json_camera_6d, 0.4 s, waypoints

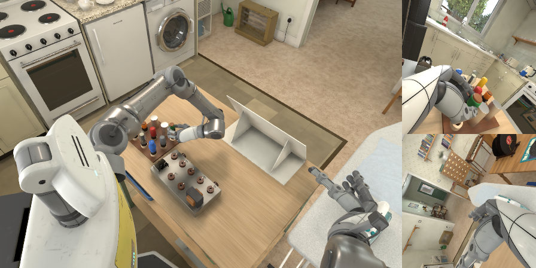R 299 89 599, -17 -68 71, 89 21 41, 104, tips 9 -10 133, 25 112 135, 7 113 135, -11 113 131. L -138 -29 1338, -61 -25 76, 75 -50 44, 20, tips 15 -30 134, 25 -67 135, 7 -66 135, -11 -47 60. Camera 1116, 1 -64 -76
{"right": {"position": [0.299, 0.089, 0.599], "rotation": [0.428, -0.699, -0.573, 0.889, 0.209, 0.408], "gripper": 0.104, "thumb": [0.009, -0.010, 0.133], "index": [0.025, 0.112, 0.135], "middle": [0.007, 0.113, 0.135], "ring": [-0.011, 0.113, 0.131]}, "left": {"position": [-0.138, -0.029, 1.338], "rotation": [-0.272, -0.829, -0.489, 0.746, -0.503, 0.436], "gripper": 0.020, "thumb": [0.015, -0.030, 0.134], "index": [0.025, -0.067, 0.135], "middle": [0.007, -0.066, 0.135], "ring": [-0.011, -0.047, 0.060]}}

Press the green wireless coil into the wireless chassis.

{"right": {"position": [0.299, 0.089, 0.599], "rotation": [0.428, -0.698, -0.574, 0.889, 0.209, 0.408], "gripper": 0.104, "thumb": [0.009, -0.010, 0.133], "index": [0.025, 0.112, 0.135], "middle": [0.007, 0.113, 0.135], "ring": [-0.011, 0.113, 0.131]}, "left": {"position": [-0.139, -0.014, 1.355], "rotation": [-0.276, -0.830, -0.484, 0.750, -0.501, 0.432], "gripper": 0.006, "thumb": [0.017, -0.045, 0.130], "index": [0.025, -0.059, 0.132], "middle": [0.006, -0.059, 0.132], "ring": [-0.011, -0.047, 0.060]}}
